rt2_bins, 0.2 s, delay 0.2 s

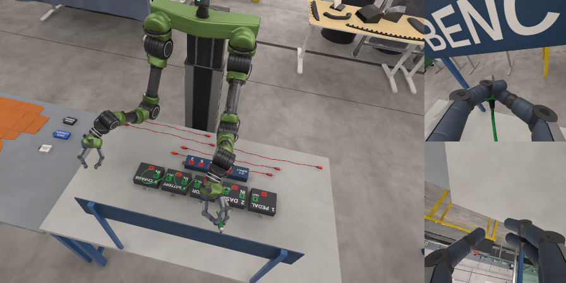R 710 -359 163, 68 11 -72, -43 86 -28, 27, tips 0 -23 146, 12 21 147, -12 21 146. L 892 289 324, 84 42 -34, 29 -88 -37, 0, tips 0 6 141, 12 7 141, -12 -18 148. Base. Camera 1242 272 1203, -63 -8 -78, -22 97 8

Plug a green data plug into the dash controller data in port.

0 128 128 128 128 128 128 201 128 128 128 128 128 128 128 128 128 112 136 118 101 138 134 255 128 128 128 128 128 128 128 128 128 128 128 128
